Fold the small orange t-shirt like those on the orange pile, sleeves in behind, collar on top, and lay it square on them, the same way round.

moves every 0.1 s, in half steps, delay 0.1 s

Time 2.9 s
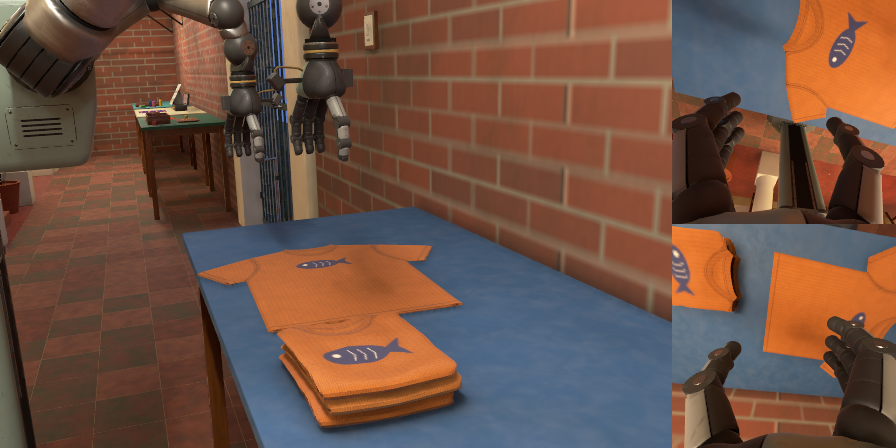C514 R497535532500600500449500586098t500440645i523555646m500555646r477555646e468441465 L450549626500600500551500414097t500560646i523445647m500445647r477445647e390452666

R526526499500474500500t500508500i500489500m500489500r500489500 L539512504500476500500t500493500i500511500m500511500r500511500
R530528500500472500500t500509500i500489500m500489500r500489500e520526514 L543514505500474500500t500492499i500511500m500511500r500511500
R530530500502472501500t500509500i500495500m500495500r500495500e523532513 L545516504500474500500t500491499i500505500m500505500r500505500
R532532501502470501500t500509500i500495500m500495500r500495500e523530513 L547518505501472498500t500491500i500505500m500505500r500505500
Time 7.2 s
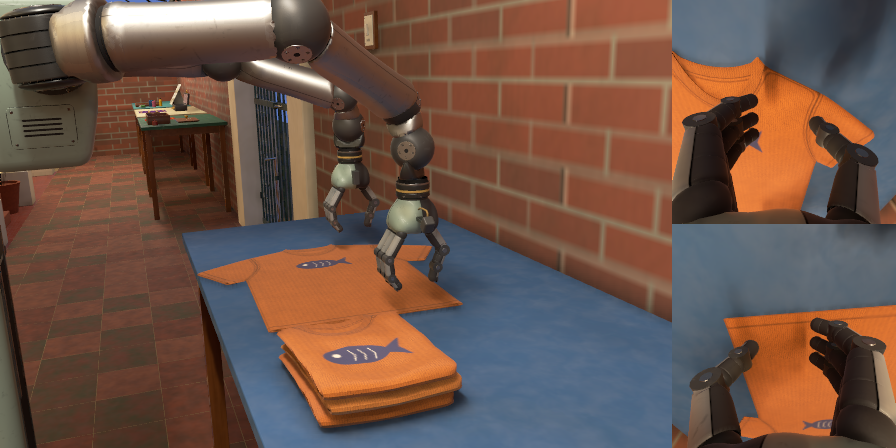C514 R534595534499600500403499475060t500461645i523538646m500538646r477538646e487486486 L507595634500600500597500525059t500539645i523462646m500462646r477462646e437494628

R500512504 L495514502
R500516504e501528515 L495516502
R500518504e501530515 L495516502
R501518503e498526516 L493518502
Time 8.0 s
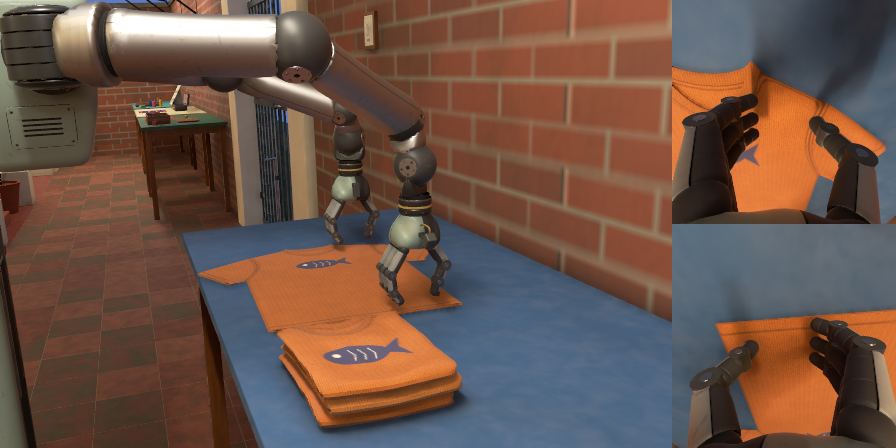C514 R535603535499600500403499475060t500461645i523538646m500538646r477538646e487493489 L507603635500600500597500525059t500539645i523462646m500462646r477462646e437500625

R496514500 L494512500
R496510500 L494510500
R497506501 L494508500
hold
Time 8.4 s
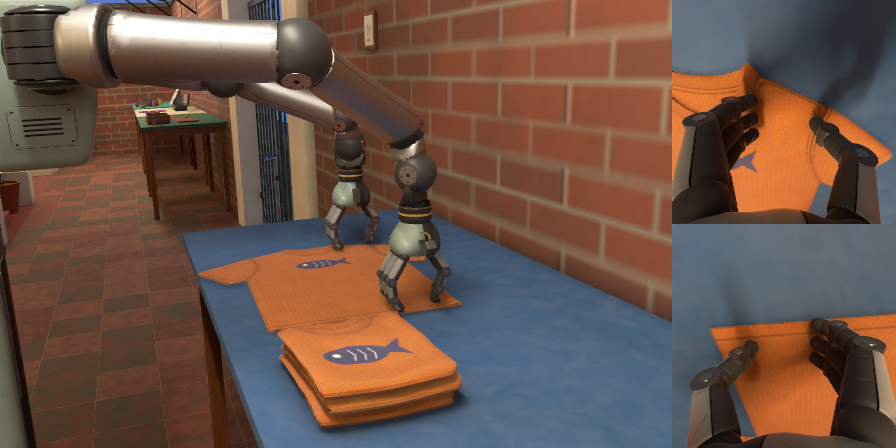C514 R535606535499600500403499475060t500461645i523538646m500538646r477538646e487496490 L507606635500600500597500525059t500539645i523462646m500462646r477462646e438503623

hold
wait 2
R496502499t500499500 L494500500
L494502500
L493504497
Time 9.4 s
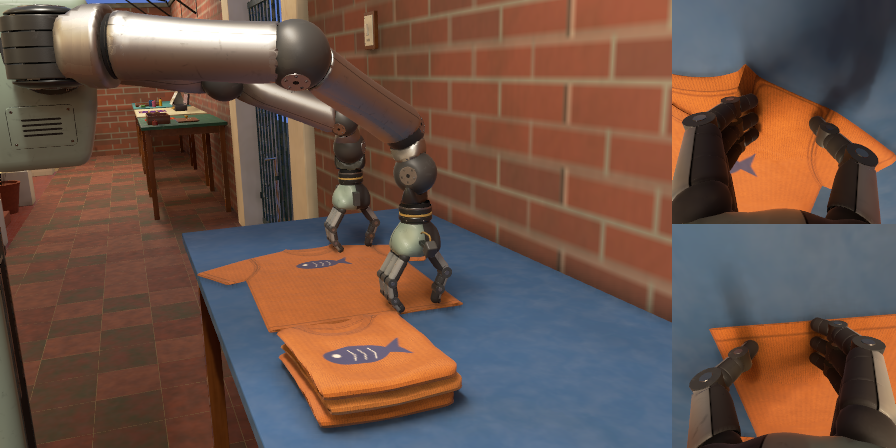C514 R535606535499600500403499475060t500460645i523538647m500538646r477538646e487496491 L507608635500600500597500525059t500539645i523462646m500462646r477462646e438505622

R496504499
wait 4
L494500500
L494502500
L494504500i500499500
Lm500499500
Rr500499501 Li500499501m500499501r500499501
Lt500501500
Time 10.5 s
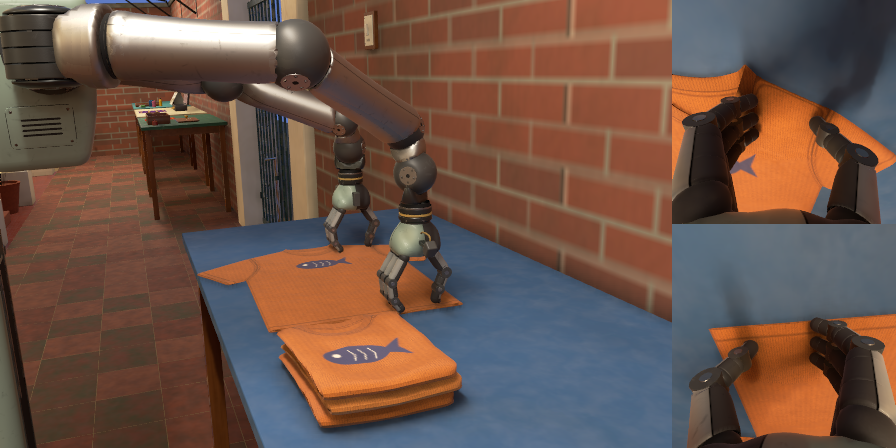C514 R535606535499600500403499475061t500460645i523538647m500538646r477538647e487496491 L507608635499600500597500525059t500539645i523462646m500462646r477462646e438505621

Rm500499501
hold
Ri500500499m500500501
Rm500501500 Li500498500m500498500
Rt500501501i500501500 Lr500498500
Rt500501500r500500499
hold
Rm500500499
hold
hold
Lm500499500
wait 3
Rm500500501r500500501
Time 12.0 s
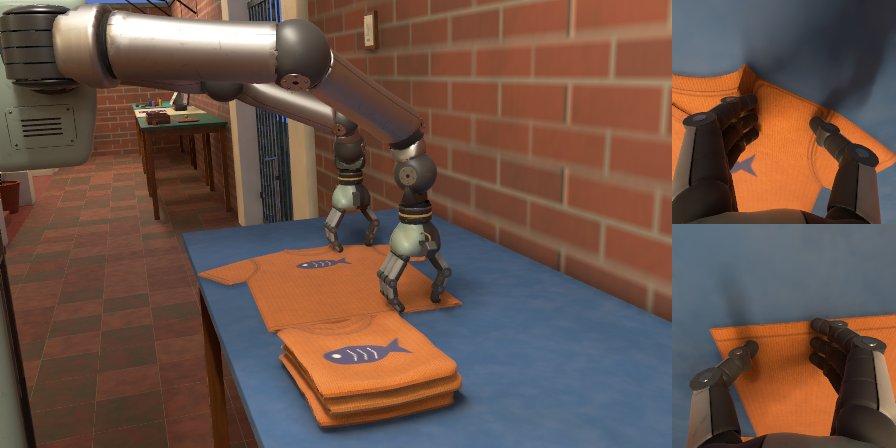C514 R535606535499600500403499475060t500461645i523538647m500538647r477538647e487496491 L507608635499600500597501525060t500540645i523462647m500462647r477462647e438505621

Ri500500501 Lr500498500
Li500499500
Rt500499500
hold
Rr500501500 Lr500499500
Lm500499500
hold
Rt500501500i500498500m500498500r500499500 Lt500499501i500501500m500501500r500501500
Rt500503500 Lt500497500
Rt500509499i500495499m500495499r500495499 Lt500490499i500505500m500505500r500505500
Rt500516498i500492499m500492499r500492499 L496504500t500484497i500508499m500508499r500508499
Rt500518497i500490499m500490499r500490499 Lt500482496i500511499m500511499r500511499
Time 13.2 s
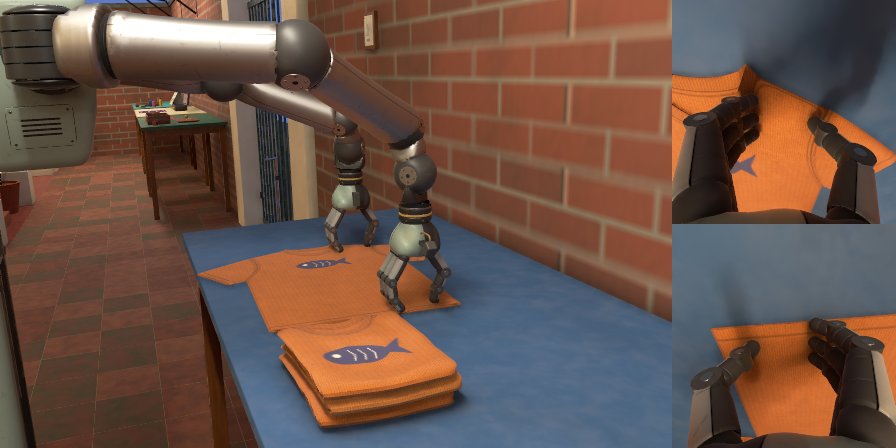C514 R535606535499600500403499475057t500462645i523537646m500536647r477537647e487496491 L507608635499600500597501525057t500537645i523463646m500463646r477463646e438505621

R498502499t500516497i500490499m500490499r500490499 Lt500485497i500511499m500511499r500510499
Rt500508498r500492499 Lt500493499
Rt500503500 Li500504500m500504500r500504500
Rt500496502i500501501m500501501r500501501 Lt500505502i500499501m500499501r500500501
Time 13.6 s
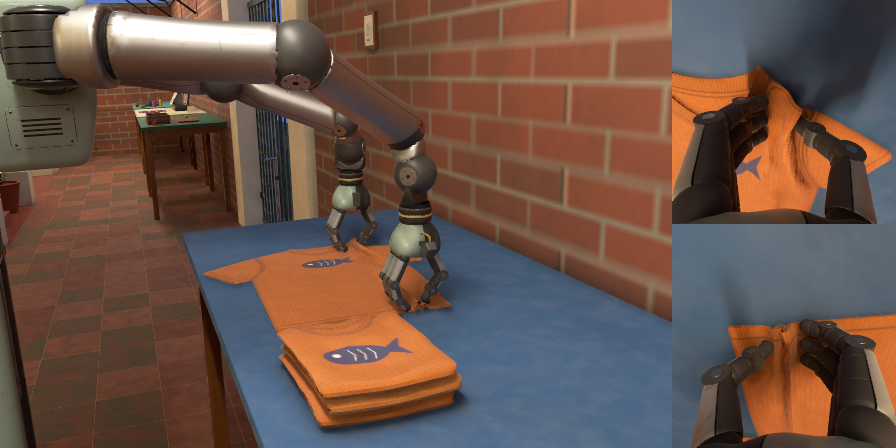C514 R535606535499600500403499475028t500480642i523525645m500525645r477525645e487496491 L507608635499600500597501525028t500520642i523475645m500475645r477474645e438506621

Rt500490502i500505501m500505501r500505501 Lt500511503i500495501m500495501r500495501
Rt500488502i500506501m500507501r500507501 Lt500513503i500493501m500494501r500494501
Rt500488502i500507501r500507501 Li500493501m500493501r500494501
Rt500490502m500506501 Lt500508501i500494501m500494501r500495501
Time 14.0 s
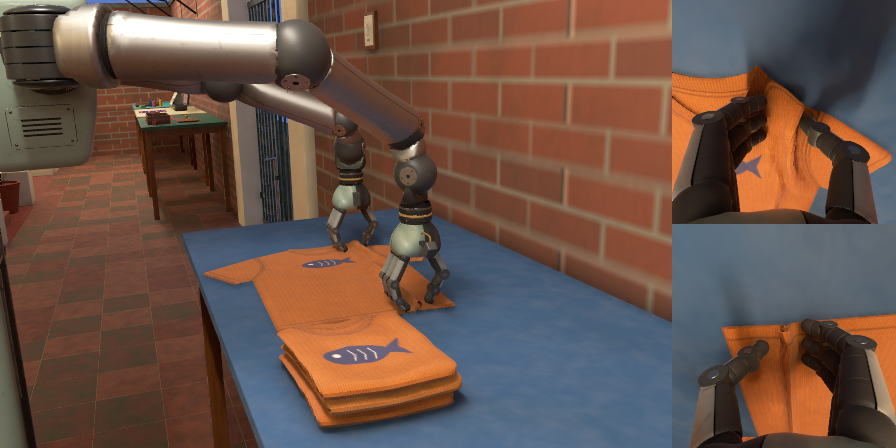C514 R535606535499600500403499475040t500471644i523528646m500529646r477529646e487496491 L507608635499600500597501525040t500529644i523471646m500471646r477471646e438506621

Ri500505502r500504501 Lt500506501i500495501r500496501
Rt500494501 Lm500496501r500496501
Rt500499500i500501500m500501500r500501500 Lt500501500i500499500m500499500r500499500
Rt500508498i500497499m500496499r500496499 Lt500493499i500503500m500503500r500503500
Rt500518495i500492498m500491498r500491498 Lt500485497i500507499m500507499r500507499
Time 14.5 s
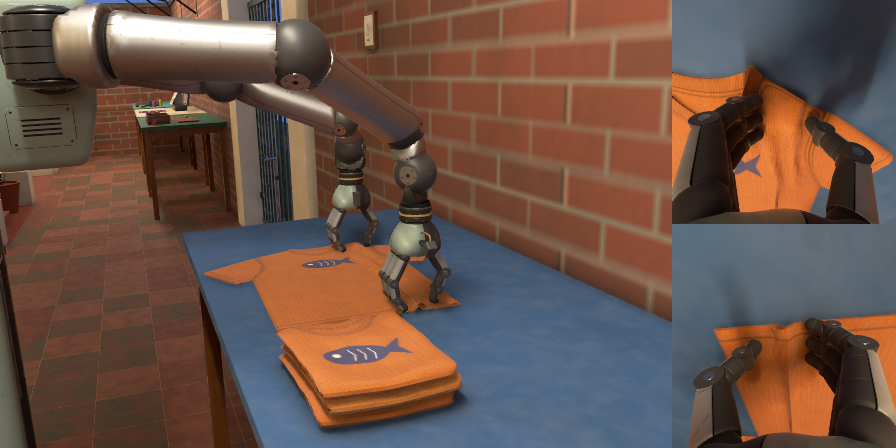C514 R535606535500600500403500475051t500464645i523532647m500533647r477533647e487496491 L507608635500600500597500525049t500534645i523468647m500468647r477468647e438506621

Rt500526492i500487497m500487497r500487497 Lt500479494i500511498m500511498r500511498
Rt500527490i500485497m500485497r500485497 Lt500476492i500514497m500514497r500514497
Rt500518494i500488498m500488498r500488498 Lt500485495
Rt500507500i500493500m500493500r500493500 Lt500494500i500506500m500506500r500506500
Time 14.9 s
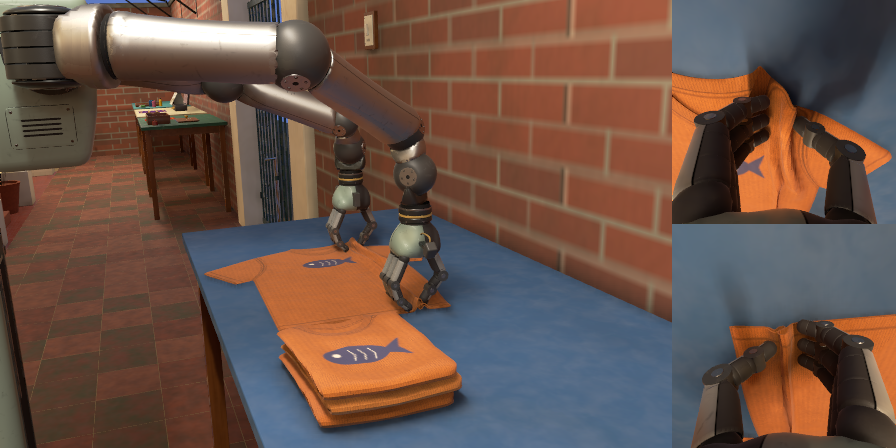C514 R535607535499600500403499475017t500486639i523521644m500521644r477521644e487496491 L507608635499600500597501525021t500516641i523478645m500478645r477478645e438506621

Rt500497504i500498501m500498501 Lt500502503m500502501
Rt500493506i500500502m500500502r500500502 Lt500506504i500500502m500500502r500500502
hold
Rt500495503i500501501m500501501r500501501 Lt500504502i500499501m500499501
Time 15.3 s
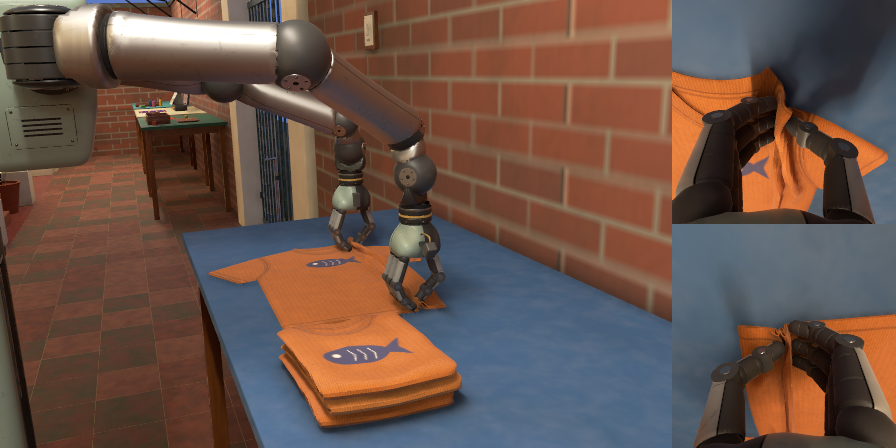C514 R535607535499600500403499475007t500491640i523515644m500515644r477515644e487496491 L507608635499600500597500525011t500512641i523483645m500483645r477483645e438506621

Rt500493502i500504501m500503501r500503501 Lt500506502i500497501m500497501r500498501
Rt500490502i500507501m500506501r500507501 Lt500509502i500495501m500495501r500495501
Rt500489503i500508502m500507502r500508502 Lt500509502i500494501m500494501r500494501
Rt500490502i500507502m500507501r500507501 Lt500508501i500494501m500494501r500494501
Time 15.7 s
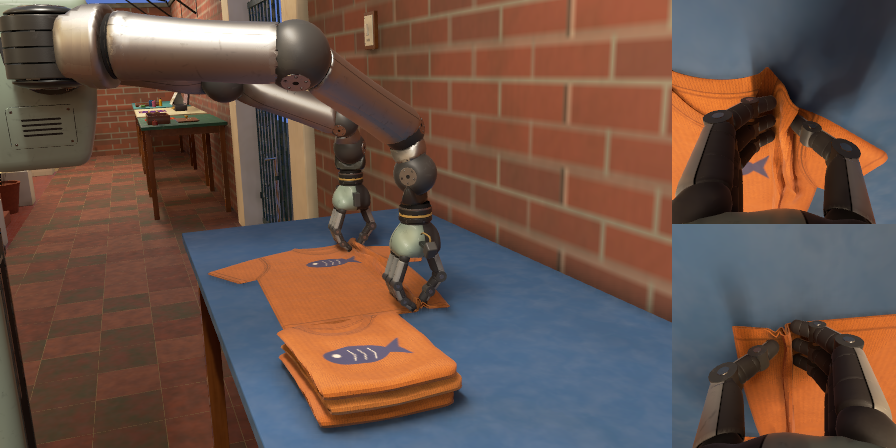C514 R535606535499600500403499475014t500485643i523516645m500516645r477516645e487496491 L507608635500600500597500525016t500517643i523483645m500483645r477483645e438506621

Rt500492502i500506502m500506501r500506501 Lt500507501i500495501m500495501r500494501
Rt500493501 Lt500506501i500496501m500496501r500495501
Ri500504501m500503501
Rt500499500i500501500m500501500r500501500 Lt500499501i500501501m500501501r500501501
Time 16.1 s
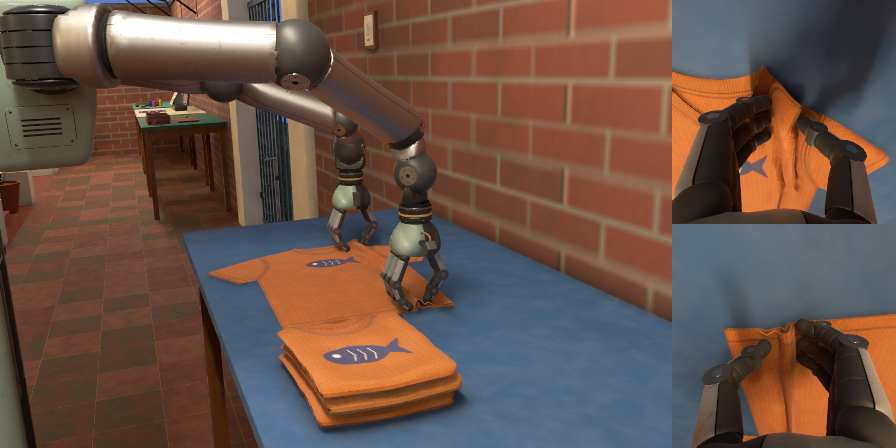C514 R535606535500600500403500475031t500475645i523522646m500524647r477524647e487496491 L507608635500600500597500525030t500525644i523477646m500477646r477477646e438506621

Rt500507498i500497499m500497499r500497499 Lt500493499i500503500m500503500r500503500
Rt500516495i500492498m500492498r500492498 Lt500483494i500508498m500508498r500508498
Rt500523492i500488497m500488497r500488497 Lt500475490i500513496m500513496r500513496
Rt500526488i500486496m500485496r500485496 Lt500478490i500512496m500513496r500513496
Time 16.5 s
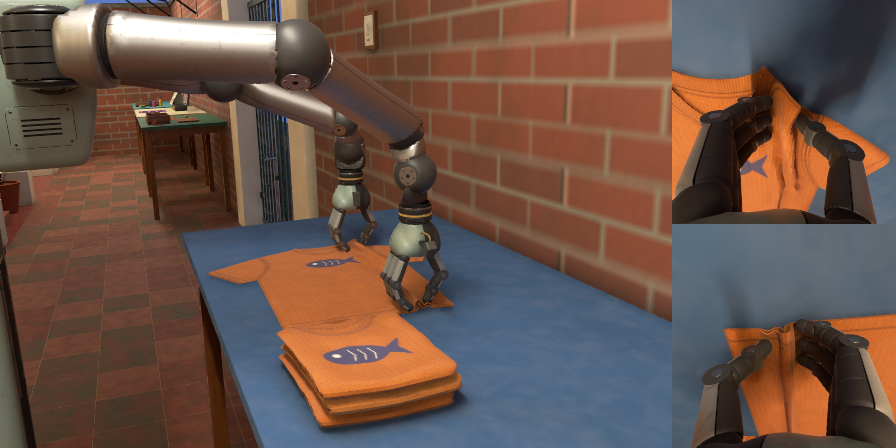C514 R535606535499600500403499475025t500479643i523520646m500522646r477521646e487496491 L507608635500600500597500525022t500520644i523480646m500480646r477480646e438506621

Rt500518492i500489497 Lt500488495i500508498m500508498r500508498
Rt500510496m500492498r500492498 Lt500495500i500505500m500506500r500505500
Rt500504500i500497501m500493499r500497501 Lt500498501i500502501m500505500r500501501
Rt500501501i500500501m500494499r500500501 Lr500502501
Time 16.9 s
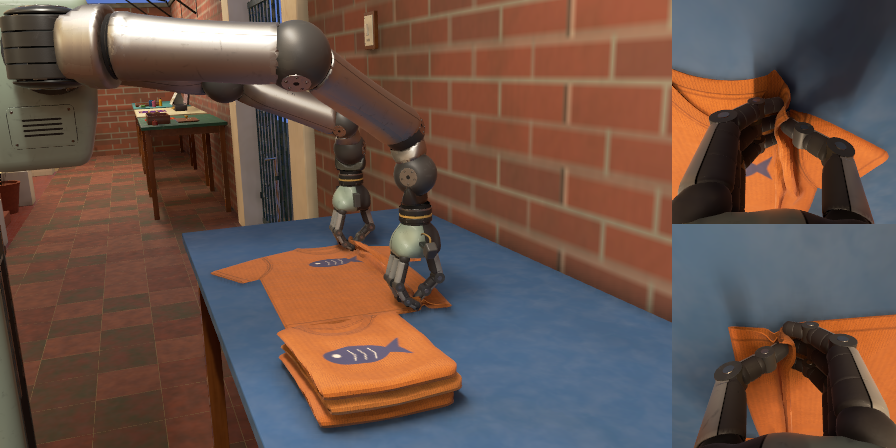C514 R535607535499600500403499475001t500496638i523508642m500514644r477509643e487496491 L507609635499600500597501525001t500505638i523490643m500487644r477491643e438506621

Rt500501501i500501502r500500501 Li500502500m500506499
Rt500503500i500499501m500493499r500499500 Lt500496499
Rt500504499m500492498r500498500 Lt500494498i500503499m500507498r500503499
Rt500507498i500497499m500490498r500496499 Lt500492497i500504499m500509498r500505499
Rt500512495i500494498m500487496r500493498 Lt500485493i500508497m500513496r500508497
Rt500514493i500493497m500486495r500492497 Lt500483490i500510496m500515494r500509496
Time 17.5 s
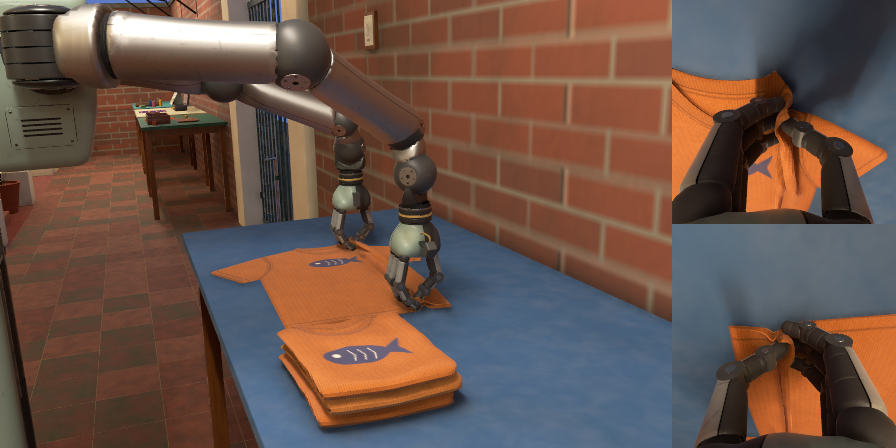C514 R535606535499600500403499475001t500495640i523506644m500514646r477508644e487496491 L507608635500600500597500525001t500506640i523493644m500487645r477493644e438506621

Rt500519488i500490496m500482493r500489496 Lt500480488i500510496m500517493r500510495
Rt500520487m500480492r500490495 Lt500480488i500508497m500518493r500509496
Rt500520487i500494497r500491496 Lm500519493
Rt500520487m500479492 Lr500508497
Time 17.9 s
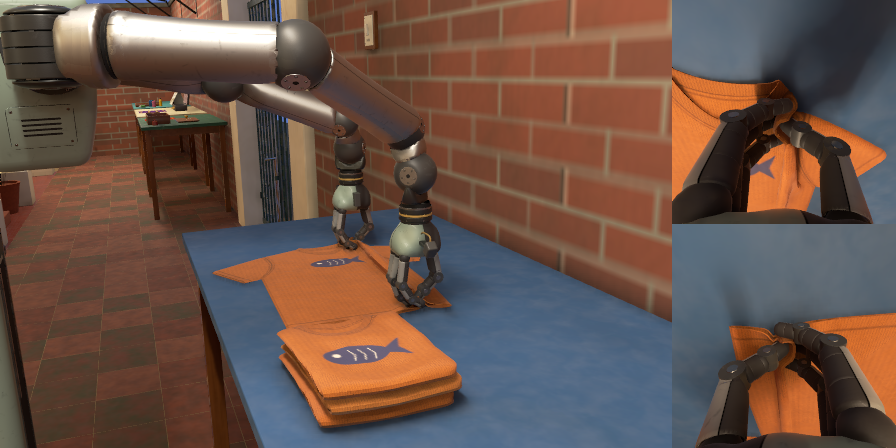C514 R535606535499600500403499475000t500497640i523498641m500515647r477502643e487496491 L507608635500600500597500525000t500504640i523501641m500486646r477497643e438506621

Ri500498499 Lt500480487
Rt500520487r500493497 Li500503499m500520492r500508496
hold
Lr500508496
hold
Rm500478491r500493496
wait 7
R496502499 L492502499
R496496499 L492496499
R496488499r500493497 L492488499
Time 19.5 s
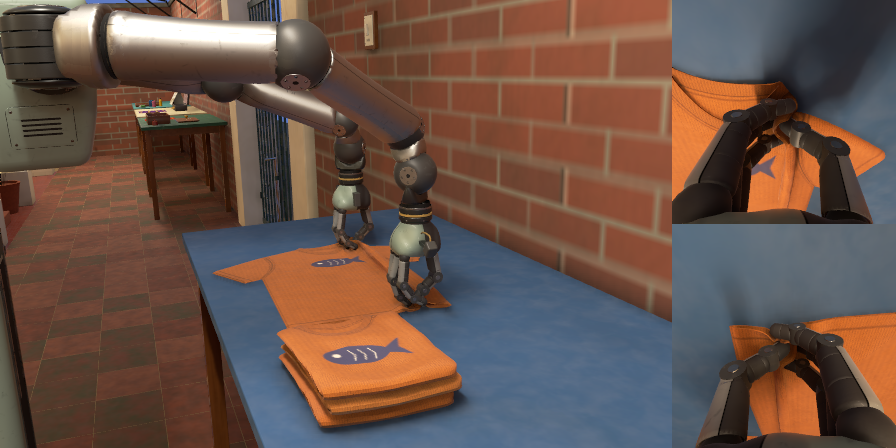C514 R535606535499600500403499475000t500498640i523495639m500515647r477501642e487496491 L507608635500600500597500525000t500504640i523503641m500486646r477498643e438506621

R498478499 L494478500t500480487m500521492r500508496
R498470499i500499500m500477491 L493468502
R496464500 L491464501i500502499m500522491r500508496
R496460500t500518488m500476490 L490460503t500481488m500523491
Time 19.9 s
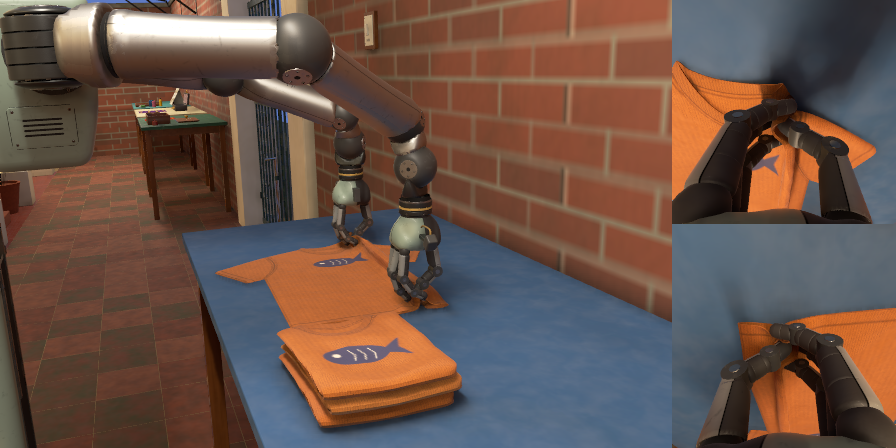C514 R535603535499600500403499475000t500500639i523495639m500516648r477500642e487493489 L507604635500600500597500525000t500502640i523504640m500485647r477499643e437502624

R497456501501500498500t500518488i500499500r500493496 L491456501
R496454500m500475490 L492454504501498498500r500508496
R497452501500498496500 L493452502501498496500m500524490
R497450503501498492500i500499500 L493450506502498494500i500502500m500525490
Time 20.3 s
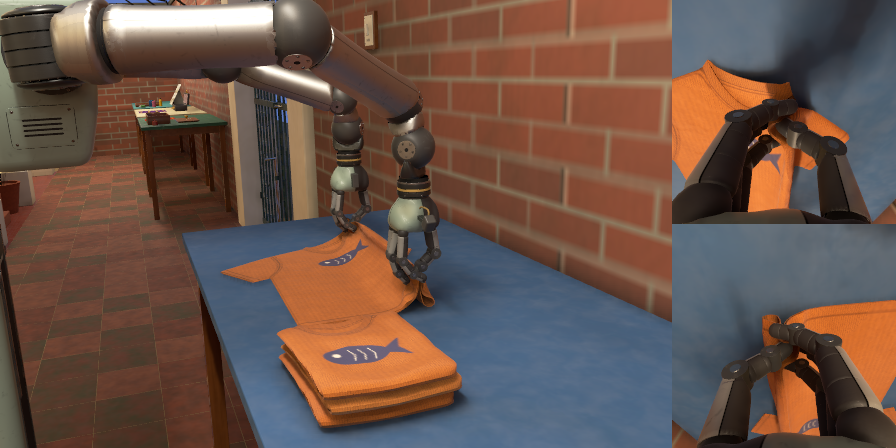C514 R535594536500600501403500474000t500501639i523494639m500517648r477500642e487488487 L507596635500600500597500526000t500499639i523505640m500484648r477499643e436494630

R498446506503498493500 L493448506501498492500r500509496
R500444506503498493500 L493446506501498492500
R501446509503498493500r500492496 L493444508503498493500
R502446511503498493500 L494446511503498493500
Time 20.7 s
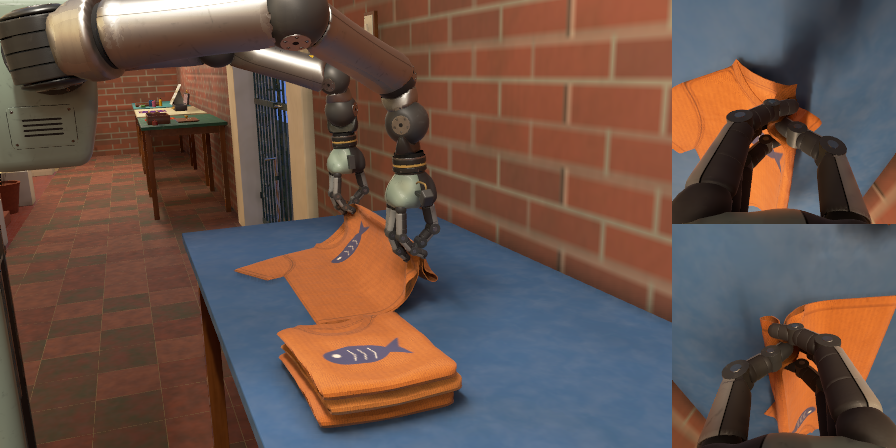C514 R535584536505600502404505473000t500501639i523493639m500517648r477500642e486481482 L507586636505600501596495527000t500499639i523506640m500484648r477499643e432485638

R505446510503500493500 L496448511503498493500t500482488i500501499
R505450510501500492500 L496450511503498493500
R506452513501498492500e496472511 L495450513501498492500m500526489
R505454515502498494500t500518488 L495454513500498494500
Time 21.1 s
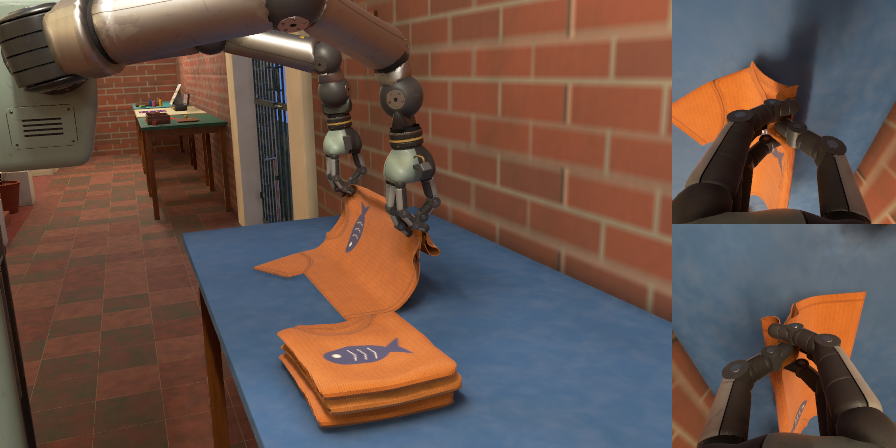C514 R536571539512599504405512472000t500501639i523493639m500517648r477500642e485475480 L506573638512599504595488528000t500499639i523507640m500484648r477499643e427478644

R505456515502498494500 L495458513502498494500i500501500r500509496
R506460513502498494500 L496462511502498494500
R505466510502500494500i500499500m500474489 L496466509501498496500
R504472508501500496500 L497470507501500496500r500509495
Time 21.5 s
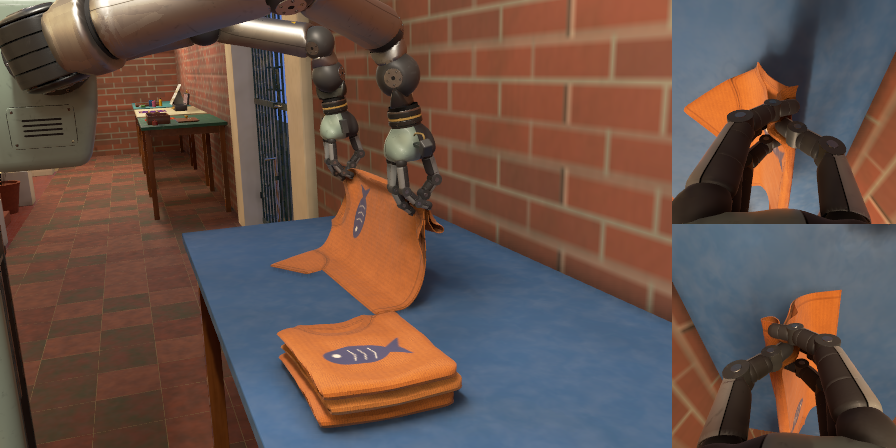C514 R538562543516599506406517471000t500501639i523493639m500517648r477500643e484470480 L506564641516599506594483529000t500499639i523507640m500484648r477500643e423473648

R502476505501500496500 L497476507501500496500
R502480505 L497482507
R500488504 L497488503
hold
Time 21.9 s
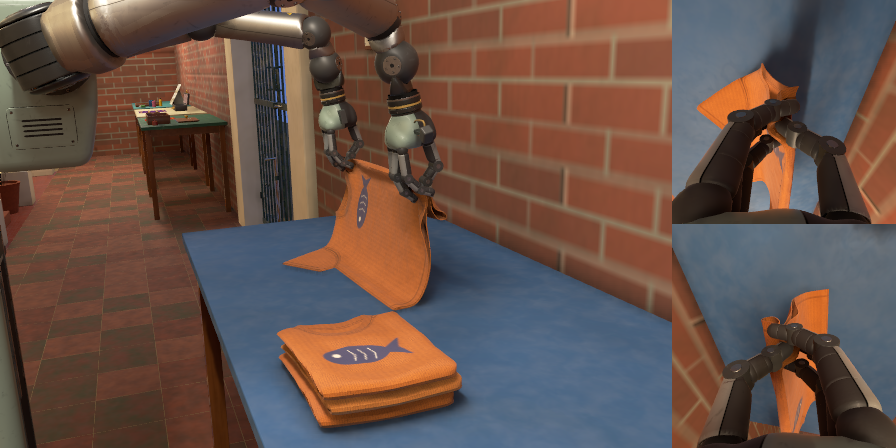C514 R539557544518598506406519471000t500501639i523492639m500517648r477500643e484468481 L506559643518598506594481529000t500499639i523507640m500484648r477500643e421470650

hold
hold
hold
hold
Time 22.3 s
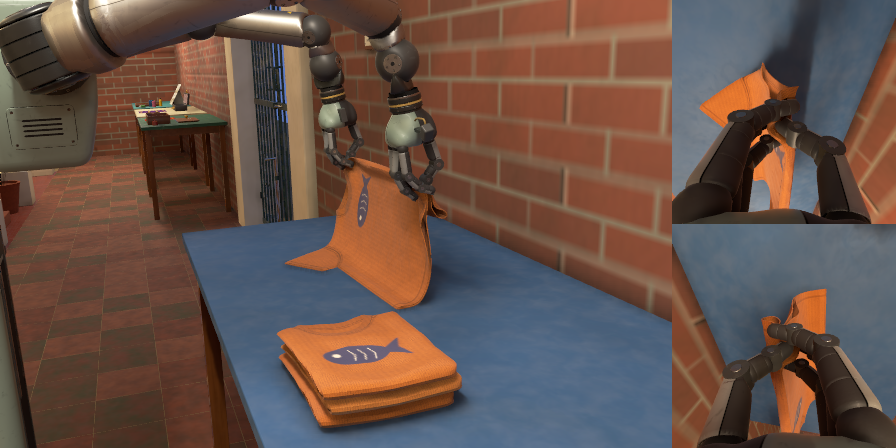C514 R539557545518598506406519471000t500501639i523492639m500517648r477500643e484467481 L506559643518598506594481529000t500499639i523507640m500484648r477500643e421470649

hold
hold
hold
R500490500501500498500 L499492502501498498500
R500482504501498496500 L500482506501498496500
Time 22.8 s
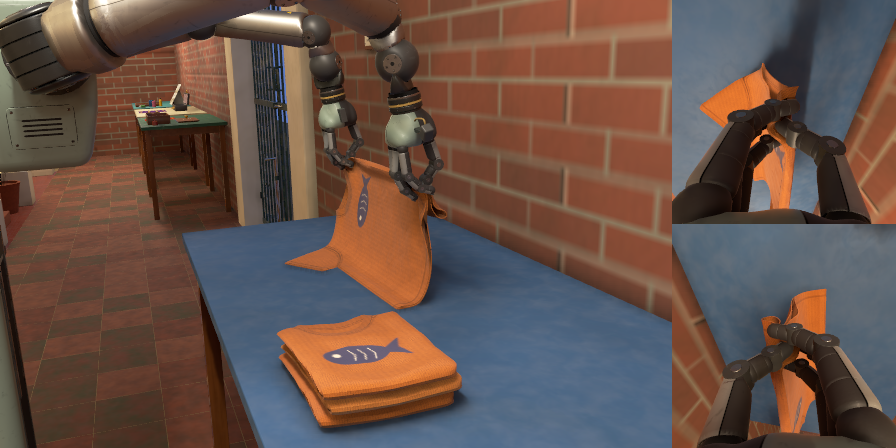C514 R539557545518598506406519471000t500501639i523492639m500517648r477500643e484468481 L506559643518598506594481529000t500499639i523507640m500484648r477500643e421470649

R504474508501498496500 L499474508
R505470510500500496500 L498470510502500494500
R508464514500500494500 L502464511501498492500
R510460514503498493500 L503460514500498494500e494480498
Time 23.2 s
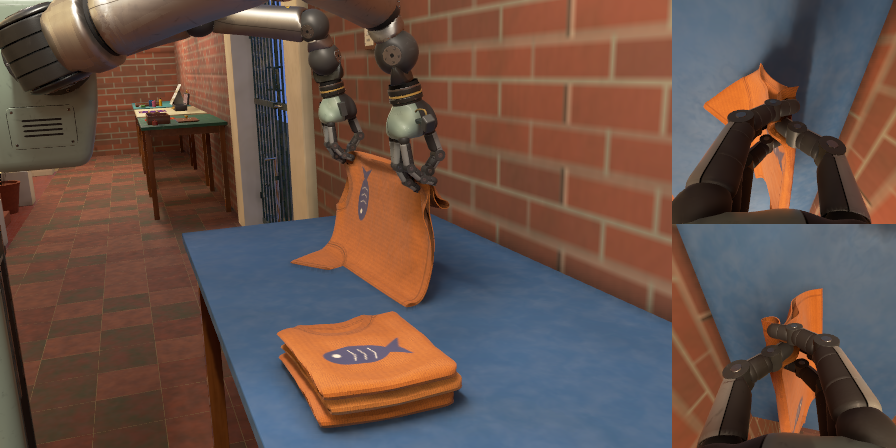C514 R540553546520598507407522470000t500501639i523492639m500517648r477500643e483465482 L507555644520598507593479530000t500499639i523507640m500484648r477500643e420468650

R511456515503498493500 L503458516502498494500
R513454516503498493500 L506452517503498493500
R514452520503498493500 L508450518503498493500
R515448523503498493500 L509448521504498491500
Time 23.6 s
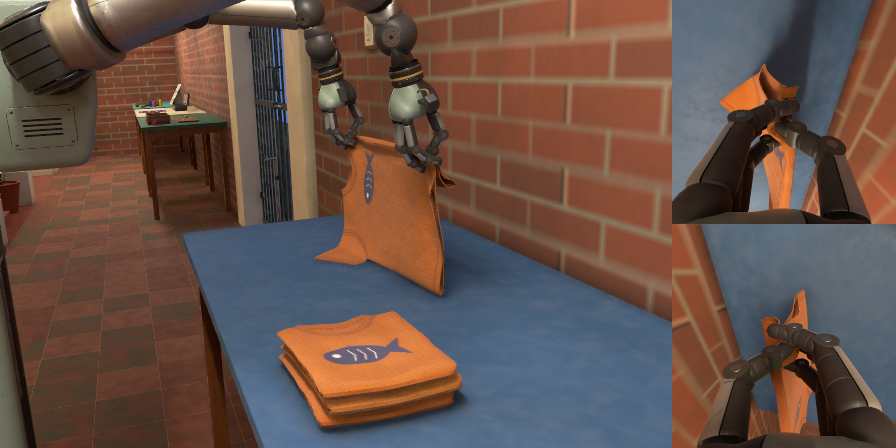C514 R544543550526596509409527469000t500501639i523492639m500517648r477500643e482462484 L509545648526596509591473531000t500499639i523507640m500484648r477500643e417463651

R519448524504500491500 L511448523504498491500
R521446525504500491500 L511448523504498491500
R521448525504498491500 L511448521504498491500
R521450523504498491500 L514448525504498491500
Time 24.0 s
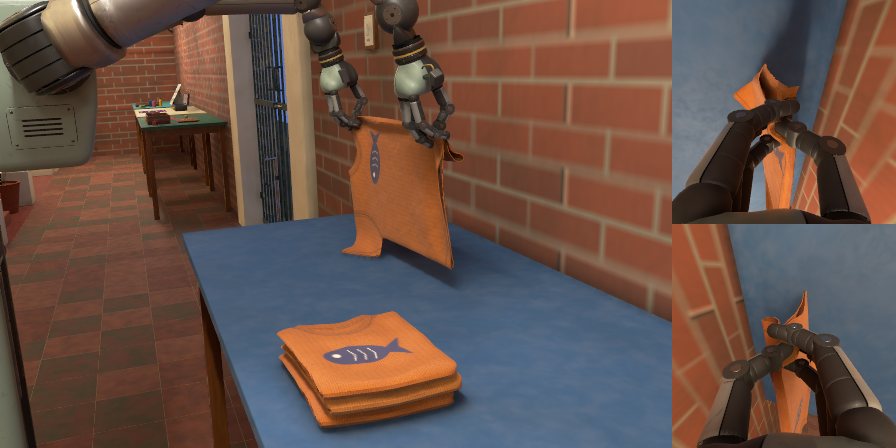C514 R548532556531594512411533469000t500501639i523492639m500517648r477500643e480458488 L512534653532594512589466531000t500499639i523507640m500484648r477500643e415459651

R521450523504498491500 L515450523503498493500
R523452524504498491500 L515452523503498493500
R523456524503498493500 L517456523504498491500
R521460523503500493500 L518460522503498493500
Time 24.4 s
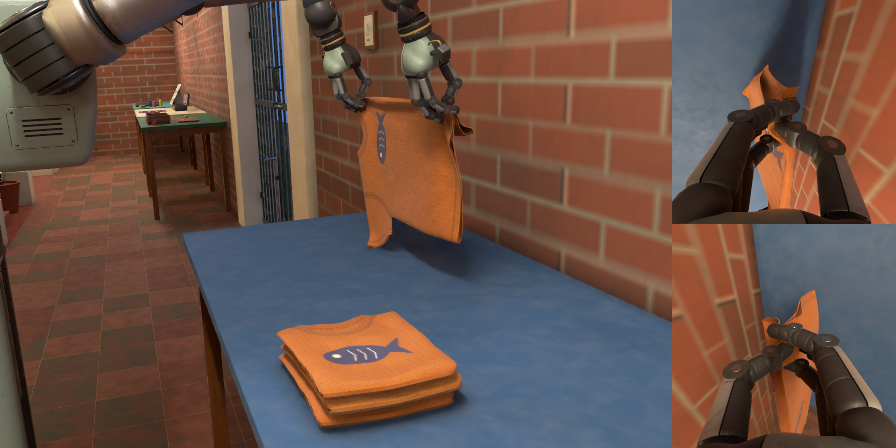C514 R553522561537592515414540468000t500501639i523492639m500517648r477500643e479454493 L516524658537592514586460531000t500499639i523507640m500484648r477500643e414455650

R520462520503500493500 L516464519503498493500
R521466519503498493500 L514464518503498493500
R518470515502500494500 L511470517502498494500
R514476514502500494500 L510474512502500494500
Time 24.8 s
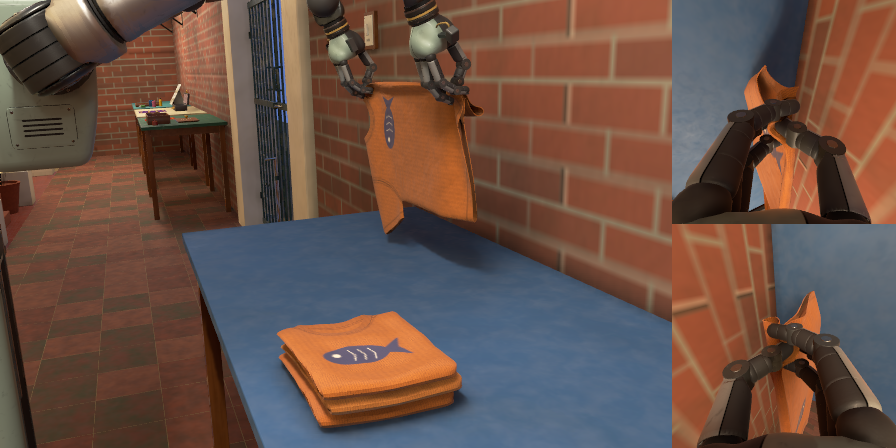C514 R559514567541590517416545468000t500501639i523492639m500517648r477500643e477453500 L520516663542589517584455532000t500499639i523507640m500484648r477500643e415454648

R510480512 L509480510
R508484507501500496500 L505484508501500496500
L503490503
R499496497
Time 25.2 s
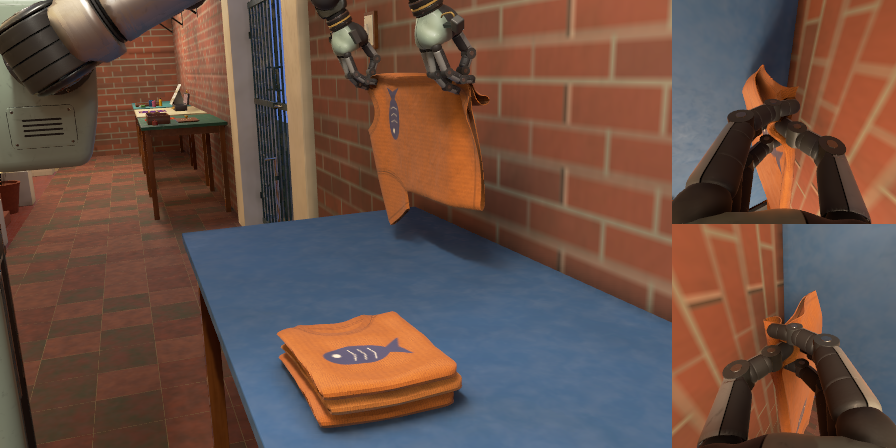C514 R562510570543588518417547468000t500502639i523492639m500517648r477500643e476452506 L523512666544588517583453531000t500499639i523507640m500484648r477500643e416453646

hold
hold
hold
hold
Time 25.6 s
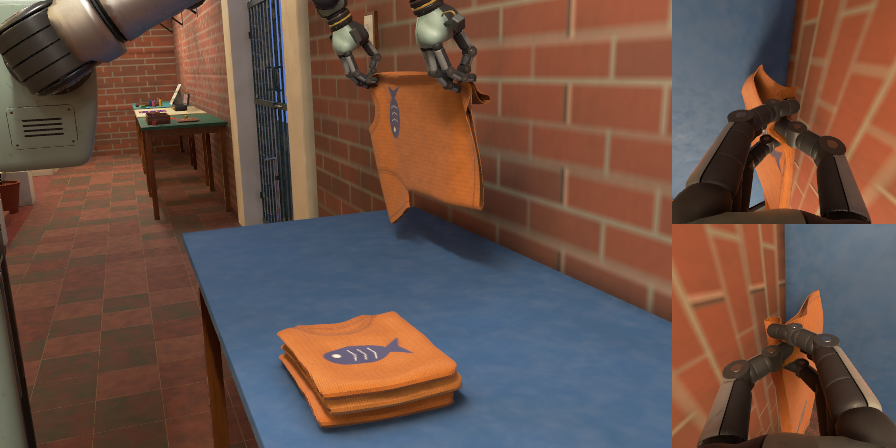C514 R562509570544588518418548469000t500502639i523492639m500517648r477500643e476452506 L523511666544588518582452531000t500499639i523507640m500484649r477500643e417453646

hold
hold
hold
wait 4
R489502494 L489502496
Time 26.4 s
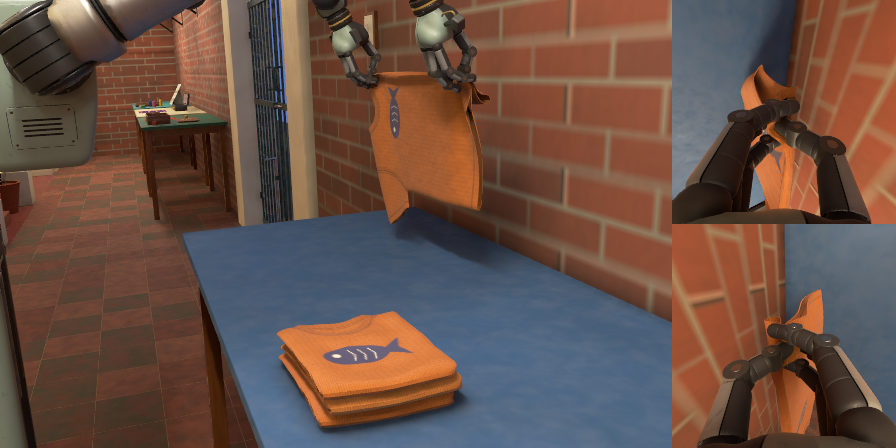C514 R562509570544588518418548469000t500502639i523492639m500517648r477500643e476452506 L523511666544588518582452531000t500499639i523507640m500484649r477500643e417453646

R482506491 L481506493
R477506487 L476508491
R473508488e502494477 L474508490
R471512487 L472510489
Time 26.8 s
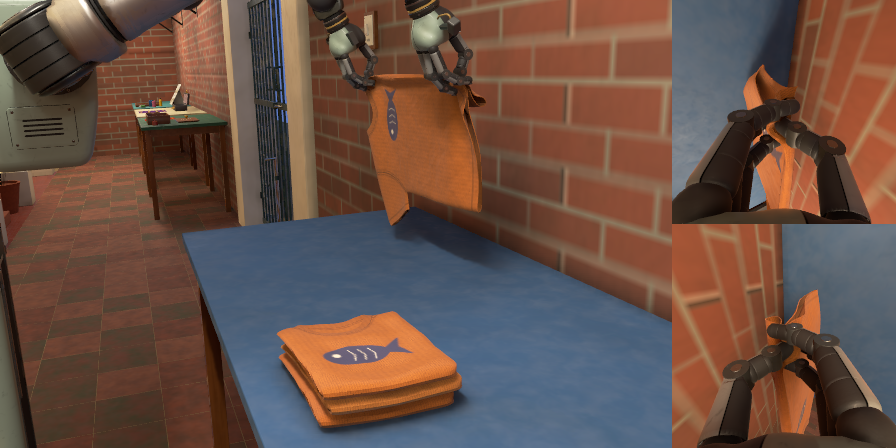C514 R560511569544588518418548469000t500502639i523492639m500517648r477500643e476452501 L521513665544588518582452531000t500499639i523507640m500484649r477500643e414453649

R469514486 L470512489
R467514485 L466514487
R466516483 L464516487
R461520483 L463518486
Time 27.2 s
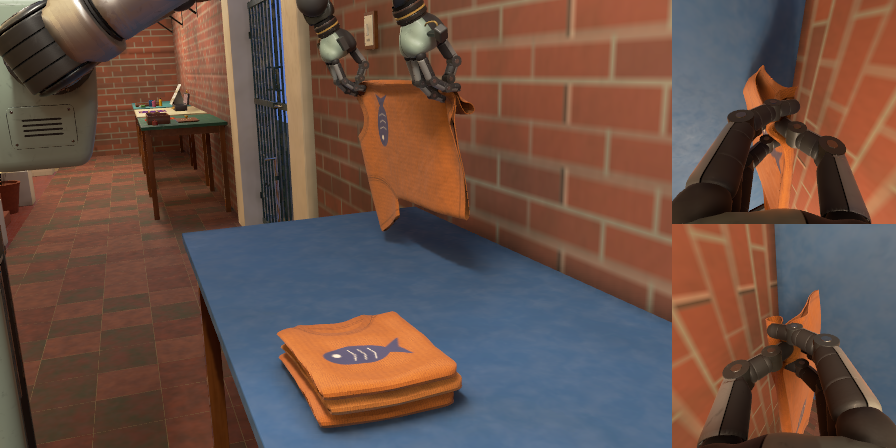C514 R554514567544588518418548469000t500502639i523492639m500517648r477500643e477450493 L515516663545588518582452531000t500499639i523507640m500484649r477500643e408453655

R460522483 L459522485e478502519
R458524482 L458524482
R458526482 L458526482
R458530482 L457530484
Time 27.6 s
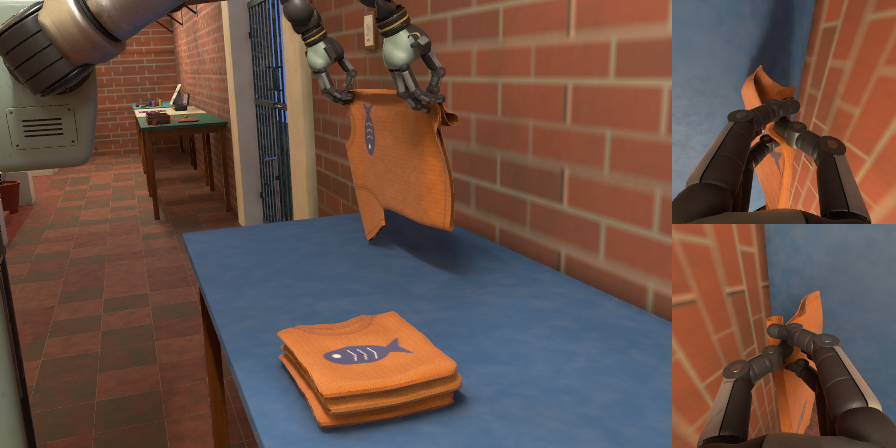C514 R547518564545588518418548469000t500502639i523492639m500517648r477500643e477451485 L508520660545588518582452531000t500499639i523507640m500484649r477500643e401454660

R456534481 L455534483
R454536481 L453536482
R452536480 L453538482
R453540478 L451540482501498503500
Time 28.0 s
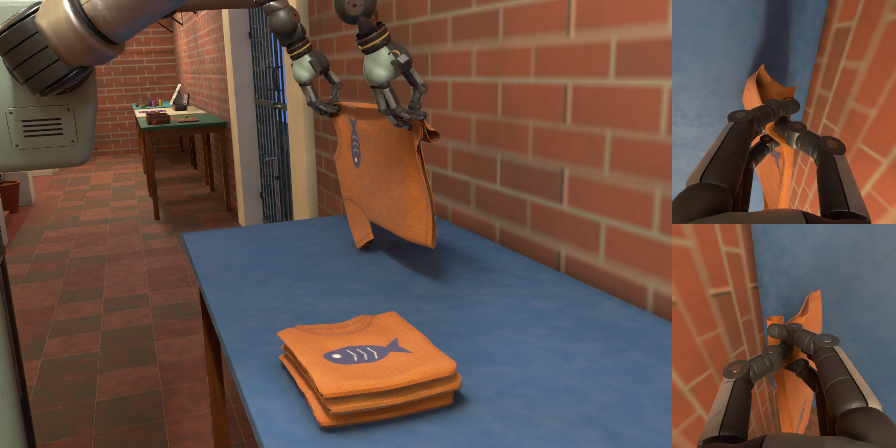C514 R536526560545588518418548469000t500502639i523492639m500517648r477500643e478453478 L498528656545588517582452531000t500499639i523507640m500484649r477500643e395457666

R452542480e502512477 L451542482
R452544480 L454544481500500500500
R450546479 L452548480
R450546479 L451548482
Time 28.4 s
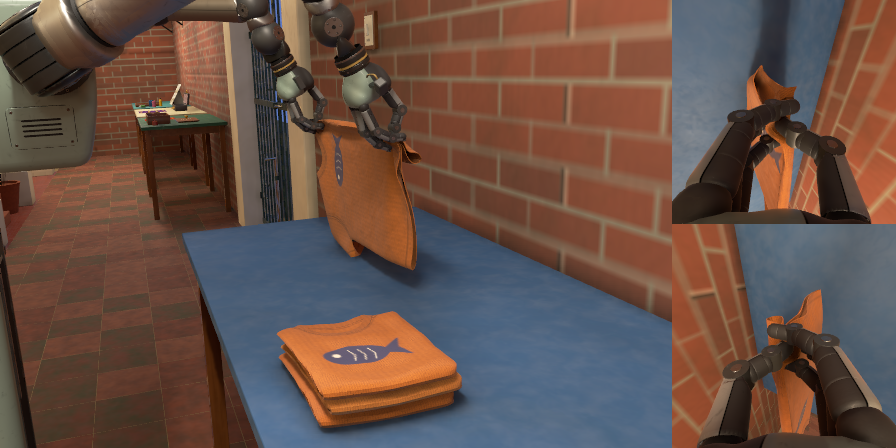C514 R526535556545588518418548469000t500502639i523492639m500517648r477500643e479456472 L488537652544588518582452531000t500499639i523507640m500484649r477500643e390461670

R450548479 L451548482e484516513
R453548478 L451548482
R453550478 L451550482
R452552480 L453552482
